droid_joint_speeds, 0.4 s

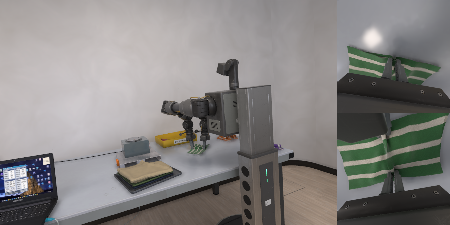R joints 87 -4 -111 100 -67 -12 151, 427 34 16, 9 9 -99, 66 -75 0, 6. L joints 91 14 -115 90 -61 7 28, 506 104 17, -9 -8 -99, 66 -76 0, 10. Torso joints 703. Base. Camera -990 899 545, 92 -37 -12, -38 -92 -11

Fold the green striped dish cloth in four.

[0.20, 0.01, 0.17, 0.15, -0.16, 0.16, 0.16, 0.96, 0.18, 0.05, 0.11, 0.15, -0.14, 0.11, 0.10, 0.94, 0.001, 0.000, 0.000, 0.000]
